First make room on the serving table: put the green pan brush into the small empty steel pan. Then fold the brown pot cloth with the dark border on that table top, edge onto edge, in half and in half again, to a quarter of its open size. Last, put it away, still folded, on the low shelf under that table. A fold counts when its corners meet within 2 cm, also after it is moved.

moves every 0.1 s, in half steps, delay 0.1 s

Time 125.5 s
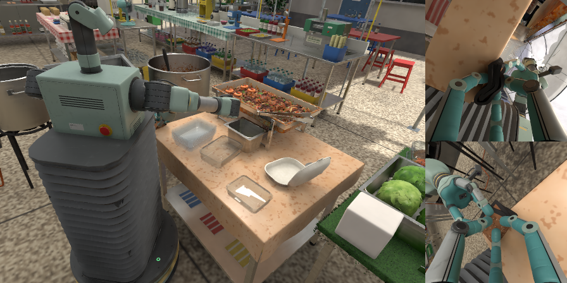C534 R434678558450577539560564452016t500484647i514508647m486508646e526623503 L426681562583510445552450569019t500516647i519489647m486492647e347642539

Lt500493499i494504499m506503499
Lt500492499i494504499m507504499
Lt500498499i498502499m508504499
hold
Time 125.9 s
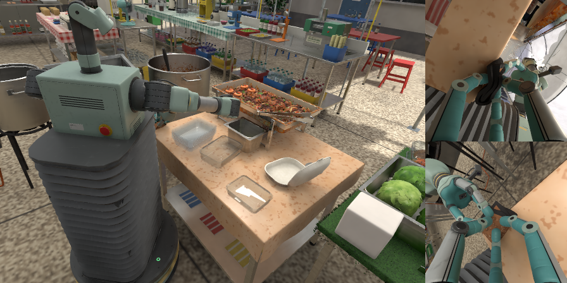C534 R434678558450577539560564452016t500484647i514508647m486508646e526623503 L426681562583510445552450569014t500512648i517489648m489495648e347642539

Lm509504498
Lt500494497i494504497m507503496
Lt500490496i488507495m511505493
Lt500488494i483509492m514507490
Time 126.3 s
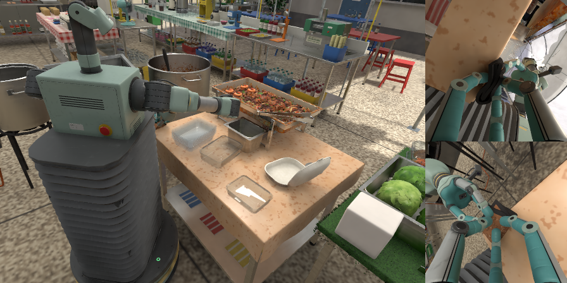C534 R434678558450577539560564452016t500484647i514508647m486508646e526623503 L426681562583510445552450569012t500512647i520489648m493497649e347642539

Lt500488494i483510491m515507490
Li484510492
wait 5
Ri501501501 L498498496
hold
hold
hold
Rm499501501 L498498496
hold
hold
L500498497
